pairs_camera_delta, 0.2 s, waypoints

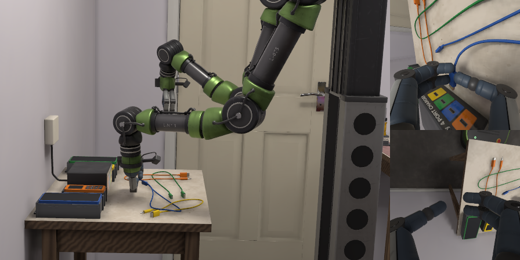R -103 -58 2240, 0 100 0, 20 0 -98, 25, tips 0 -22 129, 12 20 131, -12 20 131. L -182 159 1883, 5 57 82, -3 82 -57, 2, tips 0 7 124, 12 -10 131, -12 -14 133. Base. Camera 1347, 3 -98 -17

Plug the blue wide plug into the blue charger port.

R: position x=+0 y=+0 z=+0 grip=+1 thumb thumb_x=+0 thumb_y=+0 thumb_z=+0 index index_x=+0 index_y=+0 index_z=+0 middle middle_x=+0 middle_y=+0 middle_z=-1 | L: position x=+0 y=+0 z=+0 rotation rx=-0.1 ry=+0.0 rz=+0.0 grip=-2 thumb thumb_x=+0 thumb_y=-3 thumb_z=+0 index index_x=+0 index_y=+9 index_z=-5 middle middle_x=+0 middle_y=+10 middle_z=-6 | base forward=+0 left=+0 turn_left=+0.0
